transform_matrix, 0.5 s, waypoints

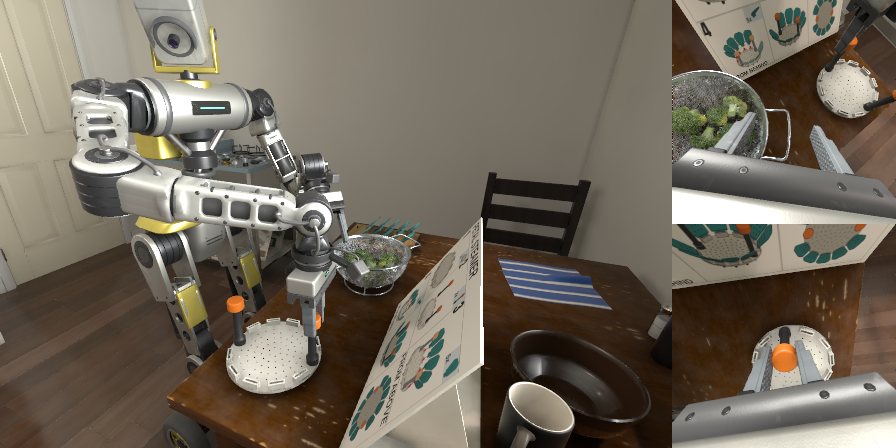R 539 -193 112, 0 0 -100, 21 -98 0, 30. L 432 38 160, 48 -37 -79, -64 -77 -2, 76. Base. Camera 796 -574 484, -46 81 -37, 87 49 1
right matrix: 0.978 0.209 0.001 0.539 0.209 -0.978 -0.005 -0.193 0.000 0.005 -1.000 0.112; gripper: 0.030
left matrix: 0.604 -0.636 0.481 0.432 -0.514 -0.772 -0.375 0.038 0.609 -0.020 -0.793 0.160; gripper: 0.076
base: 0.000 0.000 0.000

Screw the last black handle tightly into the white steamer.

right matrix: 0.929 -0.371 -0.007 0.538 -0.371 -0.929 -0.014 -0.243 -0.001 0.015 -1.000 0.112; gripper: 0.000
left matrix: 0.710 -0.364 0.603 0.421 -0.292 -0.931 -0.218 0.193 0.641 -0.021 -0.767 0.159
base: 0.000 0.000 -0.001
